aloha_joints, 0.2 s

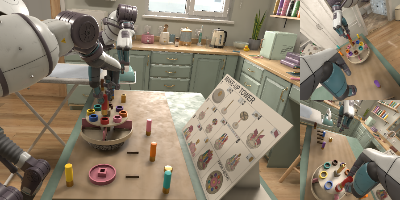R joints 136 55 -78 118 107 -66 -3, 625 -90 1049, 0 2 -100, 37 93 2, 6, tips 21 38 153, 24 73 155, 9 56 79. L joints 120 70 -56 123 112 -79 -10, 567 229 1060, 0 0 -100, -39 92 1, 19, tips 21 -30 153, 23 -86 155, 9 -54 93. Torso joints 282. Camera 907 -739 1343, -19 90 -39, 97 23 7
[2.098, 1.221, -0.977, 2.151, 1.948, -1.374, -0.176, 0.16, 0.021, -0.030, 0.153, 0.023, -0.086, 0.155, 0.009, -0.054, 0.093, 2.376, 0.962, -1.369, 2.063, 1.870, -1.159, -0.049, 0.05, 0.021, 0.038, 0.153, 0.024, 0.073, 0.155, 0.009, 0.056, 0.079, 0.282]

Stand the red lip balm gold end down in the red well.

[2.098, 1.223, -0.976, 2.152, 1.950, -1.372, -0.178, 0.16, 0.022, -0.030, 0.153, 0.023, -0.086, 0.155, 0.009, -0.054, 0.092, 2.365, 0.965, -1.373, 2.075, 1.849, -1.146, -0.045, 0.00, 0.022, 0.047, 0.151, 0.026, 0.063, 0.152, 0.009, 0.056, 0.079, 0.282]
